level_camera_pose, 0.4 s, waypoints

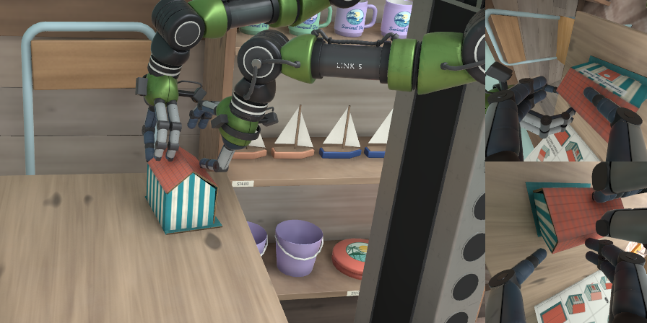R -113 527 1129, 2 88 -48, 41 -44 -80, 59, tips 0 -39 145, 12 36 146, -12 37 146. L -32 500 1127, -49 64 59, 24 75 -61, 56, tips 0 36 145, 12 -38 147, -12 -38 146. Base. Camera 1384, 3 43 90, 100 -8 0
R472632532502588452541456420059t500500500i500500500m500500500 L492625532451564559524575439056t500500500i500500500m500500500 B500500500

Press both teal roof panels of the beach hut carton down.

R472633533502588452541456420059t500501500i500501500 L492628532451564559524575439062t500506501m500501500
